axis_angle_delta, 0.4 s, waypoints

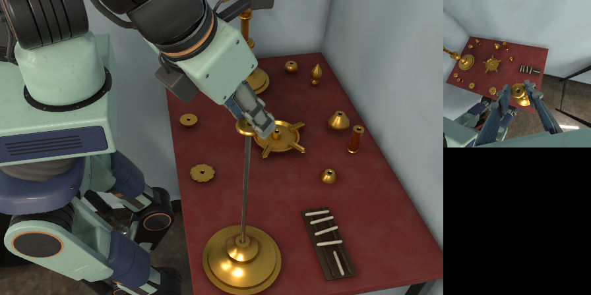R 301 -231 1090, 43 26 -86, 50 -87 0, 36. Base. Camera 193 -650 1466, 12 69 -71, 99 -17 0

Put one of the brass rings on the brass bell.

position: 0.1 0.0 -15.5; rotation: -0.86 0.08 -0.50 0.2; gripper: 2.2
base: 0.0 0.0 0.0
